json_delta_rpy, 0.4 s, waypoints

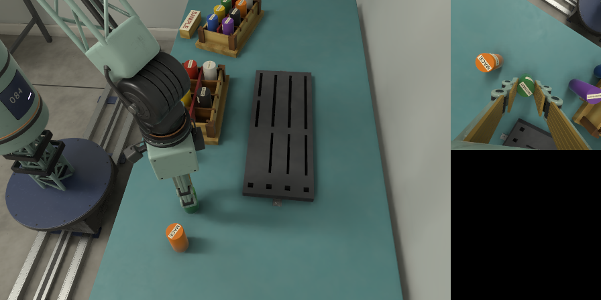R 784 -323 66, 0 0 -100, -38 92 0, 37. Camera 968 -684 775, -13 56 -82, 99 14 -5

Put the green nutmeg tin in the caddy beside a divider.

{"arm": {"position": {"x": -0.3, "y": 1.0, "z": 26.4}, "rotation": {"roll": -0.1, "pitch": -0.1, "yaw": 0.0}, "grip": 0.18}}
